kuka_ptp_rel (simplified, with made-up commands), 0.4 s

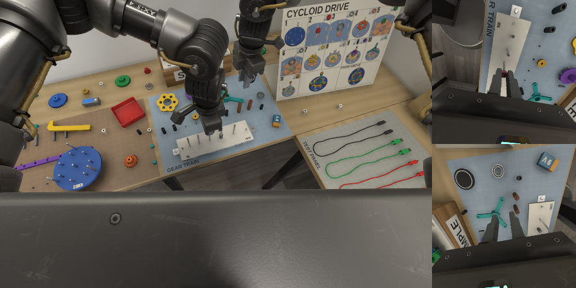R joints 103 5 -126 81 -58 18 -128, 580 -101 121, 0 0 -100, -91 -41 0, 24. L joints 96 0 -111 109 -69 -1 -55, 409 19 96, 0 0 -100, 95 30 0, 12. Torso joints 776. Base. Camera 111 -1 629, 42 0 -91, -1 -100 0

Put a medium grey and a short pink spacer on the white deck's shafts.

L: PTP_REL {A1 -0.80, A2 -0.13, A3 -0.52, A4 -0.60, A5 0.28, A6 -0.71, A7 -0.48}
L: GRIP(0.0)
